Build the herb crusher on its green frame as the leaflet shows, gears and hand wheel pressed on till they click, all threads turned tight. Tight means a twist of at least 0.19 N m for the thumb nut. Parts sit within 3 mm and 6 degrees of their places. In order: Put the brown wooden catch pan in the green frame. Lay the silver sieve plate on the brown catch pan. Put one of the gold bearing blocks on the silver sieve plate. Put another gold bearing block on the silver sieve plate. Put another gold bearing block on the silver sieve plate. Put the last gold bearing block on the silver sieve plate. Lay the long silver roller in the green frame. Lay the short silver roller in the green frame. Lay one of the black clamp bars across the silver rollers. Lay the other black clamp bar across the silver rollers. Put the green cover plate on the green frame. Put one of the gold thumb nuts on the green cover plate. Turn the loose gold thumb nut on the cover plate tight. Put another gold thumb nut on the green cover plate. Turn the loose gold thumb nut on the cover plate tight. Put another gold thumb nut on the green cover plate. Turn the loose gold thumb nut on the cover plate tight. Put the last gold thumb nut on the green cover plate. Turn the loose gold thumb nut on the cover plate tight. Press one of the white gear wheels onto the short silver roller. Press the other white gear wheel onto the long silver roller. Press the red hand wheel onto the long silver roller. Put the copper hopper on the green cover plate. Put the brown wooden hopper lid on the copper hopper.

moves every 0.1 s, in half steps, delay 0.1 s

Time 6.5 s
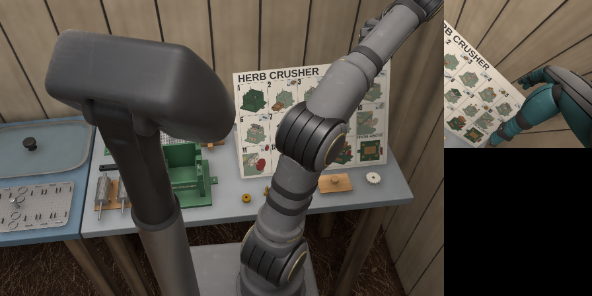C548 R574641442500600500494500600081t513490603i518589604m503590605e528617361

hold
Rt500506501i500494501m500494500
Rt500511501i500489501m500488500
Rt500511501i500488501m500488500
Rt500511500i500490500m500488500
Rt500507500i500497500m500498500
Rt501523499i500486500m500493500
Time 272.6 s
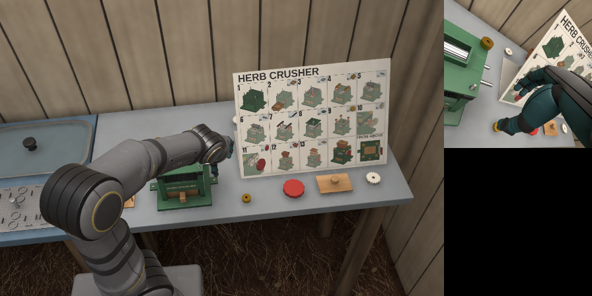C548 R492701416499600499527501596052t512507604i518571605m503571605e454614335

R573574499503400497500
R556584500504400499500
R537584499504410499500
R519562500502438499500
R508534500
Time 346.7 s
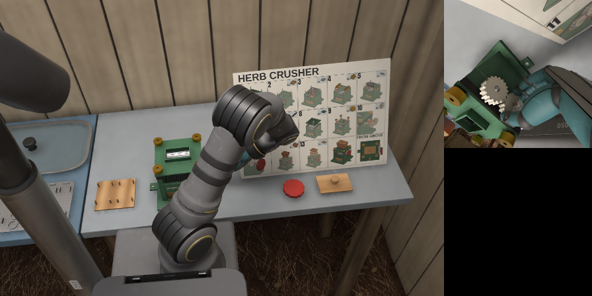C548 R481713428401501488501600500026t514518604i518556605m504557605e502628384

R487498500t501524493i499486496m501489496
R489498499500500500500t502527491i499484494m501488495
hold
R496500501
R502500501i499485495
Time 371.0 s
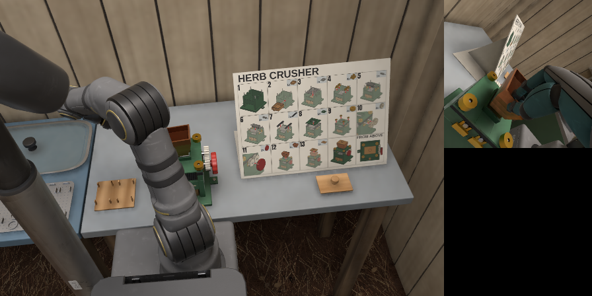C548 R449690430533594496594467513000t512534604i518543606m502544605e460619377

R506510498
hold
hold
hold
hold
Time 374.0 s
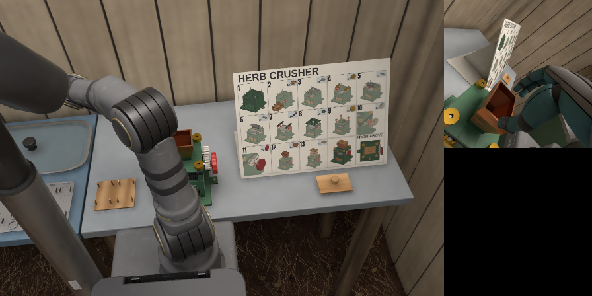C548 R455680430530595496595470509048t512509604i518569605m503570605e465616370

R635504511490522501500
R641520509490522501500
R643530508492522502500
R642536505495520504500
R639542503497520505500
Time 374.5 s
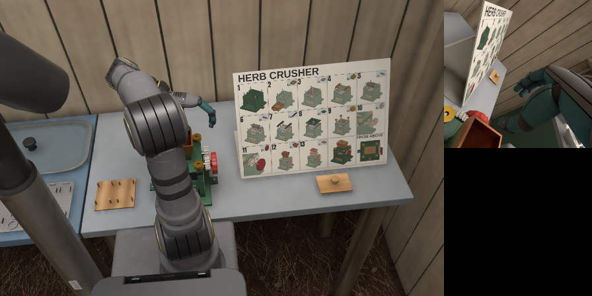C548 R483682432528595485596472497048t512509604i518569605m503570605e469616368

R640544499500518506500
R646544497502518506500
R651542493505516509500
R655542492507514510500
R655544488510512512500
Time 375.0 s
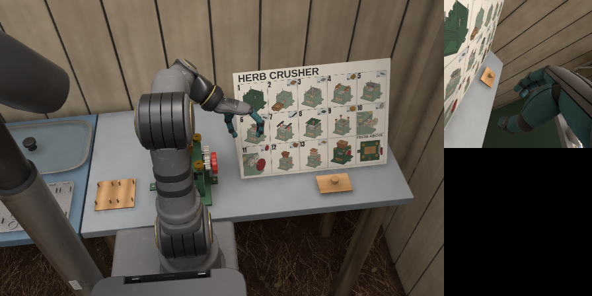C548 R512690431520596482596477484048t513509604i518569605m503570605e473616372

R655548486512510513500
R654552482515508514500
R651556481517508514500
R649560479517506516500
R646566478519506515500e558524547
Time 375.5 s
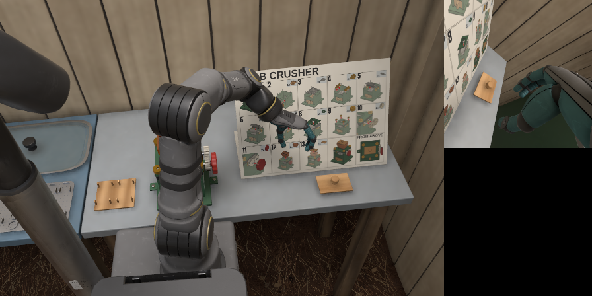C548 R543701428509599489596489476048t513509604i518569605m503570605e480618379

R630574479517504516500
R605578480516502512500
R569568487511500507500
R536542493
hold
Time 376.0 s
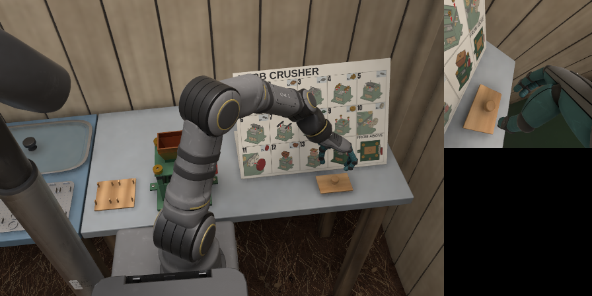C548 R565715424499600498596500473048t513509604i518569605m503570605e491624387

R502504501502500499500
R501502502
hold
R501504502t500504500i500497500m500497500
R500524508t500506500i500495500m500495500
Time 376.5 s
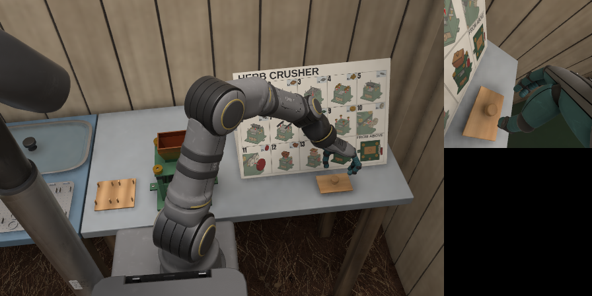C548 R566717424499600499596500473047t513510604i518569605m503569605e491624387

R502546512502498499500
R502564512t500505500i500495500m500495500
R500566508t500504500i500495500m500495500
R499558504m500495500
R499544502t500503500i500496500m500495500
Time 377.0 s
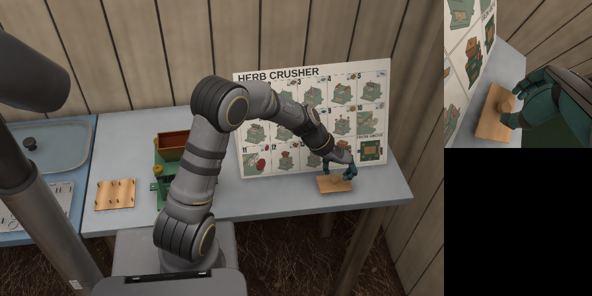C548 R566728426500600500596500474032t513517604i518561605m503561605e493629394

R500526500t500504500i500496500m500495500
R500512500i500496500m500495500
Rt500504500i500496500m500495500
Rt500504500i500496500m500495500
Rt500504500i500496500m500495500
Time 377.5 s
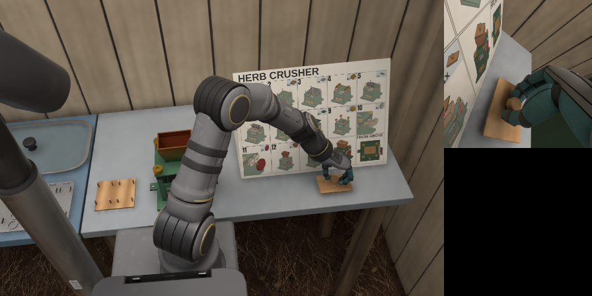C548 R566731426500600500596500474021t513521604i518556605m503554605e494631396

Rt500504500i500496500m500495500
Rt500502500i500496500m500499500
Rt500499500i500496500m500500499
Rt500501500i500499500m500498499
Rt500508498i500497499m500496499
R492480500t501514497i500495498m500495499
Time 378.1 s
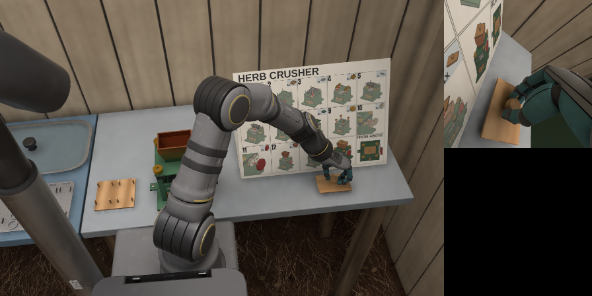C548 R566731426500600500596500474017t513522605i518551605m503552605e494631396

R475444501i500494498
R445410504t501513497m500494498
R408390505i499493498
R376390507t501513496i499492497m501493497
R358396506t501514495i499491497m501492497
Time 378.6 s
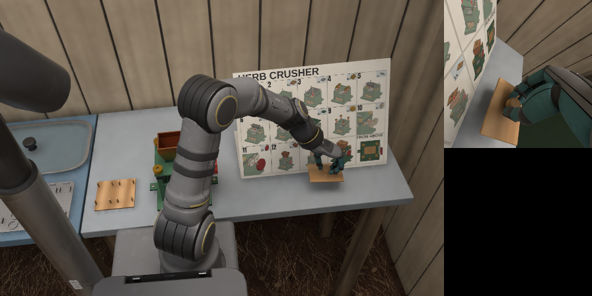C548 R553715427500600501597500474014t513525605i518551605m503552606e484621384

R349404507t501516495
R345410506
R340414505
R339418506
R337422506
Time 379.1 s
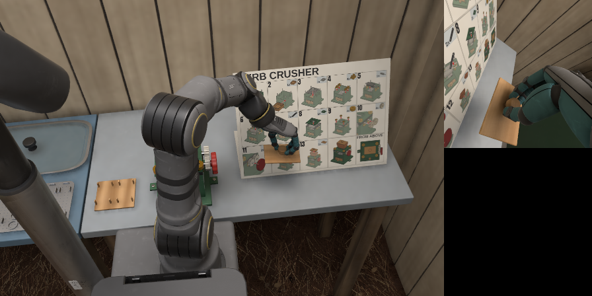C548 R522696428501600501597500474013t513525604i518551605m503551606e475615364

R335426507
R333430507499498502500
R333434507
R331440508
R326448507
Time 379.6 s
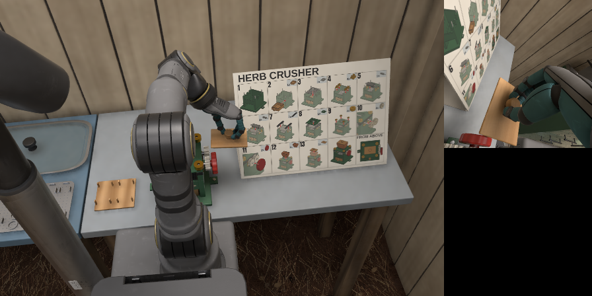C548 R488682429500600501597500475013t513525604i518551605m503551606e472615358

R337468506
R358492506
R399510504
R440512504t500515495m501491496
hold
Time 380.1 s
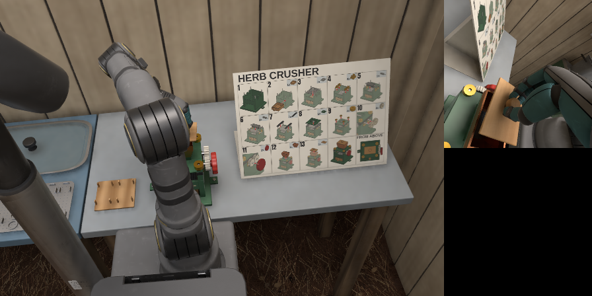C548 R462680430500600501597500475013t513525604i518551605m503551606e469615365

Rt499511497i500494498m501493497
hold
Rt499511497
hold
hold
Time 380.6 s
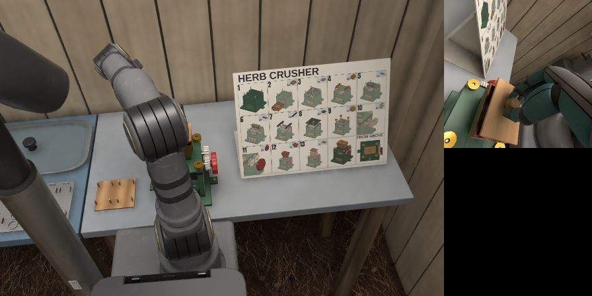C548 R461680430500600501597501475014t513525605i518550605m504551606e469615365

R502500501
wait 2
R502504506487496504500t500513496i499494498m500492496
R502508508475492508500
R503510510469492509500
R504508507475492508500t500514496
Ri499493498
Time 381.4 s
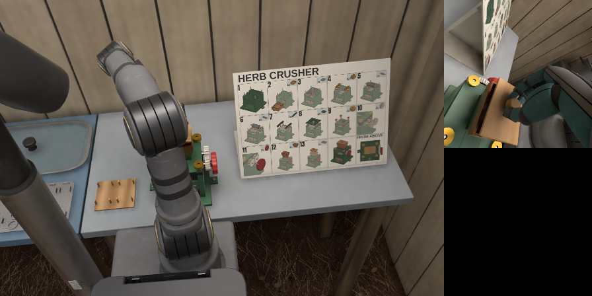C548 R461681431496599488598501478014t513525605i518550605m503551605e468616370

R502502501
R501506502t500515495
R501510502
R501510504
R503506503
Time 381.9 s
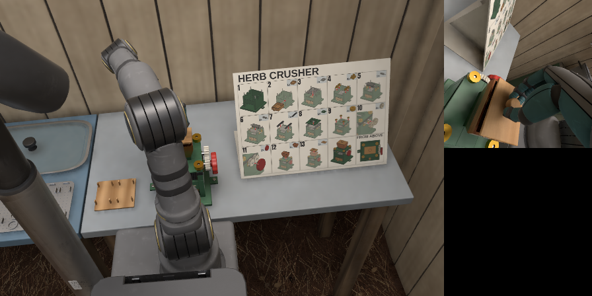C548 R461683431495599484598502480014t513525604i517550605m503551605e468616372

R506502506
R509500508
R506502505504500499500
R502504501509500495500
R499506496514502491500
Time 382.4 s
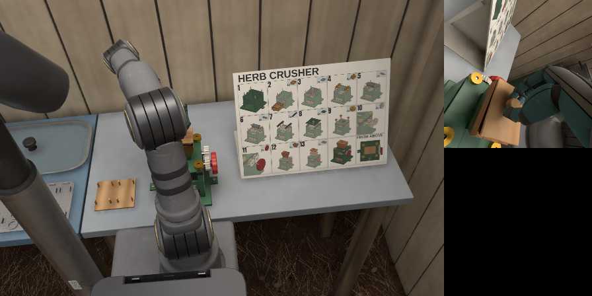C548 R462683432495599485598502480014t513525604i517550605m503551605e468616372

R498506492518502490500
R496506493516500491500
R496506493514500491500
hold
hold
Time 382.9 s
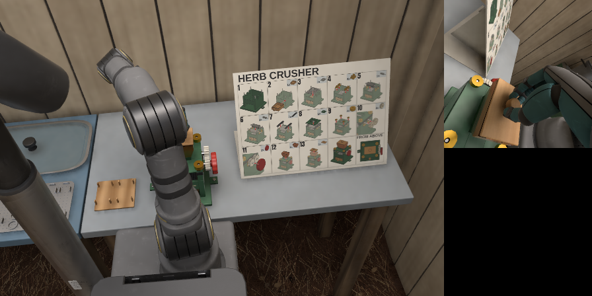C548 R461685431502600496598497479014t513525604i517550605m503551605e468615369

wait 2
R502500501t500507498i500496499m500496498
Rt500501500i500499500m500499500
Rt500499500i500501500m500501500
Rt500499500i500502500m500502500
Rt500498500i500503500m500502500
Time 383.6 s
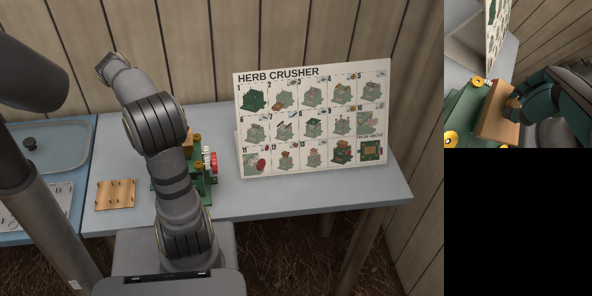C548 R461685431502600497598497479017t513522605i518552605m503553606e468615368

Rt500498500i500503500m500503500
Rt500492500i500509500m500509500
Rt500488500i500514500m500514500
Rt500487500i500515500m500515500
Rt500492500
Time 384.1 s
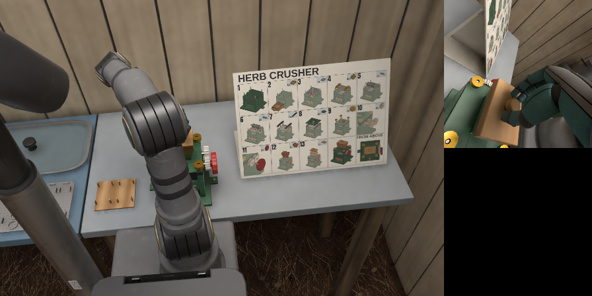C548 R461685431502600497598497479041t512512605i518565606m503566606e468615368

hold
Ri500502500
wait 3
R502502499
R502490499
R500470500
R502456499
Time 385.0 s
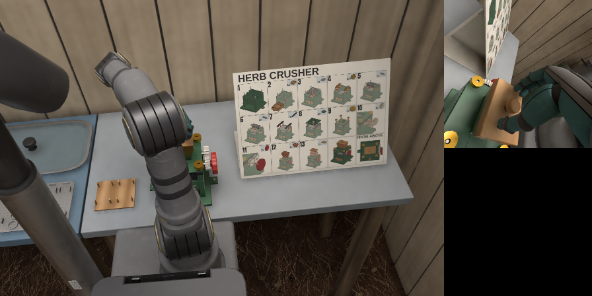C548 R461684431502600497598497479050t512508605i518570605m503571606e468615368

R505454494
R518452478
R533442452
R544434432
R548436425
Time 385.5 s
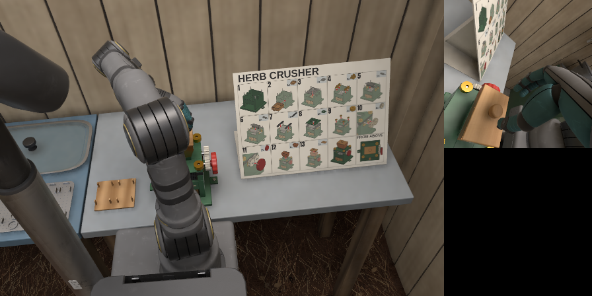C548 R465673424502600497598497479050t512508605i518570605m503571606e471615358

R538450438
R524470463
hold
hold
hold
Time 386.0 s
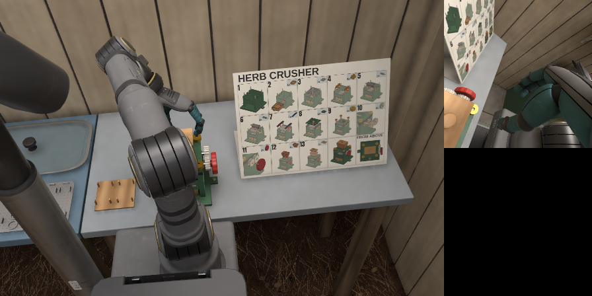C548 R470666416502600497598497479050t512508605i518570605m503571606e473615349

hold
hold
hold
hold
hold
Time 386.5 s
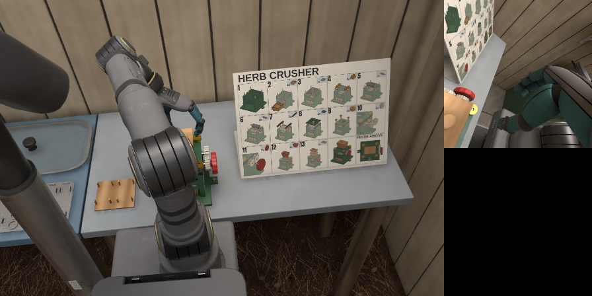C548 R470666416502600497598497479050t512508605i518570605m503571606e473615349

hold
hold
hold
hold
hold
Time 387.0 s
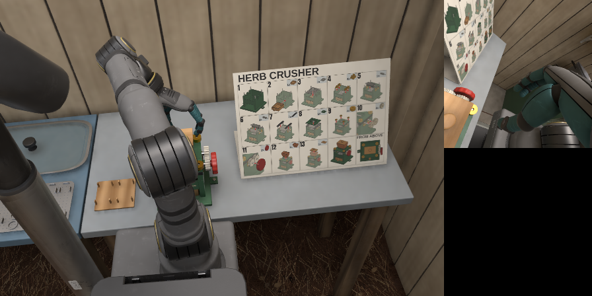C548 R470666416502600497598497479050t512508605i518570605m503571606e473615349

done
